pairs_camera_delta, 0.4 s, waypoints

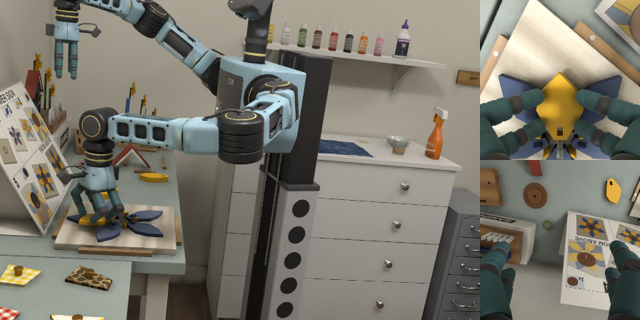R -485 -248 1476, -12 96 26, 35 29 -89, 112, tips 19 -66 131, 19 66 131, -19 66 131, -19 -66 131. L -320 135 1177, -12 96 26, -69 -27 67, 29, tips 19 22 109, 19 -23 110, -19 -23 110, -19 23 110. Base. Camera 1355, 12 -96 -26

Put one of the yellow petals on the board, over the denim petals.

R: position x=+0 y=+0 z=+0 | L: position x=+0 y=+3 z=+2 rotation rx=-0.2 ry=+0.6 rz=+0.3 grip=-15 thumb thumb_x=+0 thumb_y=-6 thumb_z=-3 index index_x=+0 index_y=+8 index_z=-4 middle middle_x=+0 middle_y=+8 middle_z=-5 ring ring_x=+0 ring_y=-8 ring_z=-4
